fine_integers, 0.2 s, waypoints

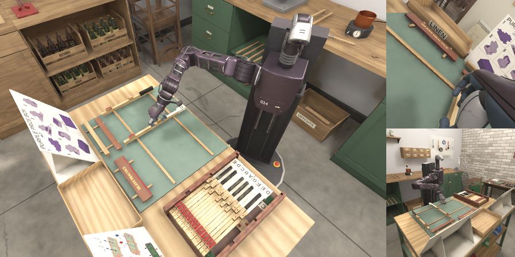R 381 -467 86, 0 0 -100, 91 -41 0, 24, tips 14 14 91, 14 65 92, 6 36 62, -8 34 55, -18 32 50. Base. Camera 967 8 967, -56 -27 -78, -44 90 0
38144,-46681,8559,26341,17045,-10,2381,1368,1406,9094,1355,6458,9169,565,3636,6205,-848,3397,5535,-1799,3234,4974,0,0,0

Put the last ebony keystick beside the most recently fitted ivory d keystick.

35826,-51880,8539,26316,17019,-68,2383,1369,1410,9095,1342,6493,9157,566,3637,6215,-852,3403,5489,-1766,3238,4947,-2,0,0
